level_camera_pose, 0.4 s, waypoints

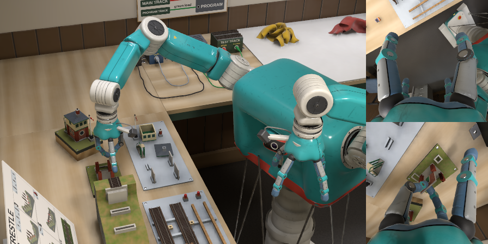R -212 1018 1348, 0 100 0, -96 0 -27, 0, tips 0 -6 122, 85 0 118, 0 6 122, -85 0 118. L 262 786 954, 0 100 0, -60 0 80, 126, tips 0 73 123, 73 0 123, 0 -73 123, -73 0 123. Base. Camera 1919, 0 56 83, 100 -1 0
R447754587500600500404500473000t500500500i500500500m500500500r500500500 L566697489500600500440500580126t500500500i500500500m500500500r500500500 B500500500

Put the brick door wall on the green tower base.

R447755587500600501403500476000t500510494i501500500m500485490r499500500 B499500500
